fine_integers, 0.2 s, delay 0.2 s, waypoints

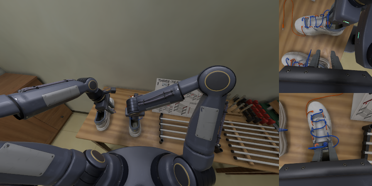R 359 27 956, 31 0 -95, 1 -100 0, 16. L 356 171 1034, 2 -29 -96, -99 -10 1, 30. Base. Head 0 49. Camera 50 1 1537, 66 0 -75, 0 -100 0
35904,2658,95615,-31029,-234,-4898,1633,35557,17100,103407,21717,-19568,3150,2964,0,0,0,-7,8493

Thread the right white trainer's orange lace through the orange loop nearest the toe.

35755,2650,96125,-31040,-298,-4847,1774,35556,17070,103328,21714,-19564,3147,2964,25,-75,-6,5,8494
